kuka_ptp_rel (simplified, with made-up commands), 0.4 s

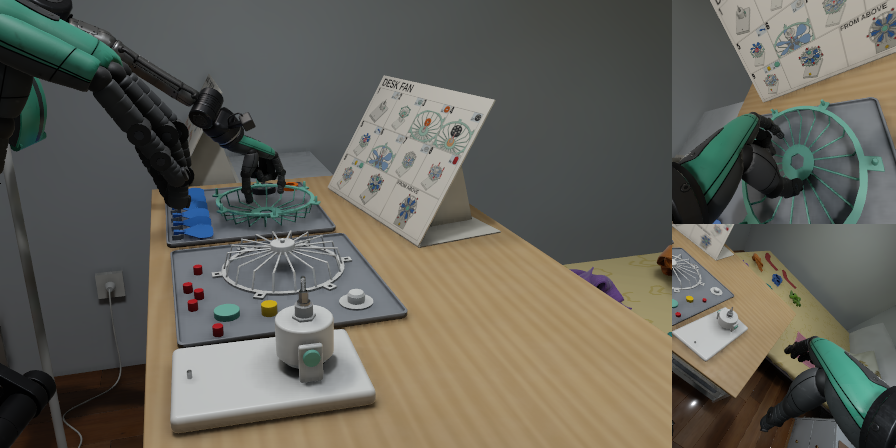R joints 106 79 -51 126 -80 89 -154, 420 -239 321, 0 0 -100, 91 42 0, 96, tips 15 -12 123, 21 106 124, 4 106 125, -13 107 122, -28 104 102. L joints 35 118 -58 103 71 -25 70, 408 638 50, 9 -5 -100, -68 -73 -2, 47, tips 15 -4 124, 15 -89 125, 6 -44 74, -10 -40 66, -22 -39 60. Torso joints 160. Base. Camera 600 -621 442, -3 94 -34, 100 3 -1

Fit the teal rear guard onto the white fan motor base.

L: PTP_REL {A1 -0.04, A2 -0.62, A3 -0.31, A4 -0.30, A5 -1.05, A6 0.16, A7 0.73}
L: GRIP(46.6)
